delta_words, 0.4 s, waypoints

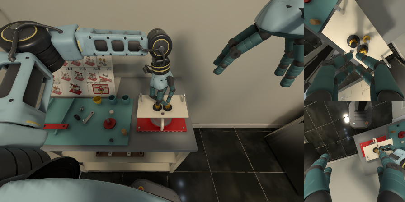R 219 164 221, 0 100 0, -95 0 30, 112, tips 19 -66 131, 19 66 131, -19 66 131, -19 -66 131. L 46 380 314, 12 98 -12, 71 0 70, 4, tips 19 10 131, 19 -10 131, -19 -10 131, -19 10 131. Base. Camera 585, 0 78 63, 100 0 0

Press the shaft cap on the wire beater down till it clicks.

Ri500500500m500500500 L right 1 down 2 tipaway 0 close 1t500500500i500500500m500500500r500500500 B500500500
